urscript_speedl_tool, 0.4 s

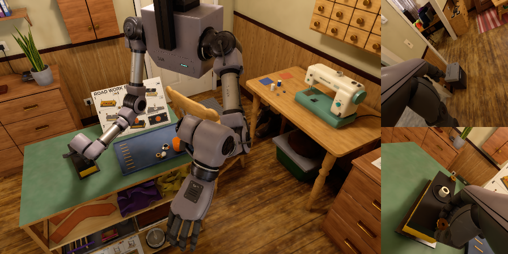R -584 952 893, 0 100 0, -47 0 88, 22, tips 15 27 124, 22 65 125, 5 63 125, -12 43 56, -28 40 51. L -38 580 328, 0 100 0, 57 0 82, 96, tips 15 12 123, 26 -105 124, 5 -106 125, -16 -106 122, -40 -102 103. Base. Camera 1050, -3 65 76, 100 5 0

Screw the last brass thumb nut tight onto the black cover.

speedl(in_tool([0.000, -0.001, 0.001, 0.01, 0.01, -1.31]), a=5) # right
rq_move(173) # right
set_thumb([0.000, -0.017, 0.000]) # right
set_index([0.003, 0.015, 0.000]) # right
set_middle([0.000, 0.018, 0.001]) # right
set_ring([0.000, -0.003, 0.005]) # right
set_little([0.000, 0.000, 0.000]) # right
speedl(in_tool([0.000, 0.000, 0.000, 0.00, 0.00, 0.00]), a=5) # left
rq_move(0) # left
set_thumb([0.000, 0.000, 0.000]) # left
set_index([0.000, 0.000, 0.000]) # left
set_middle([0.000, 0.000, 0.000]) # left
set_ring([0.000, 0.000, 0.000]) # left
set_little([0.000, 0.000, 0.000]) # left
set_base([0.000, 0.000, 0.000])
